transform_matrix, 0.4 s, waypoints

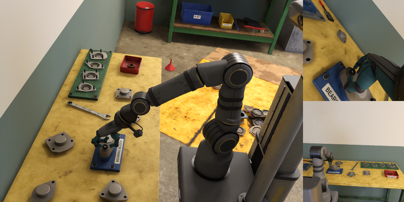R 459 48 69, 2 0 -100, 98 18 2, 15, tips 14 20 90, 14 59 91, 5 36 62. Base. Camera 350 812 836, -3 -81 -58, -99 -4 11
matrix: -0.175 0.984 0.025 0.459 0.985 0.175 0.001 0.048 -0.003 0.024 -1.000 0.069; gripper: 0.015; thumb: 0.014 0.020 0.090; index: 0.014 0.059 0.091; middle: 0.005 0.036 0.062
base: 0.000 0.000 0.000

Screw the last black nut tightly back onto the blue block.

matrix: -0.771 0.637 0.019 0.461 0.637 0.771 0.022 0.050 -0.001 0.029 -1.000 0.070; gripper: 0.016; thumb: 0.014 0.019 0.090; middle: 0.005 0.036 0.061
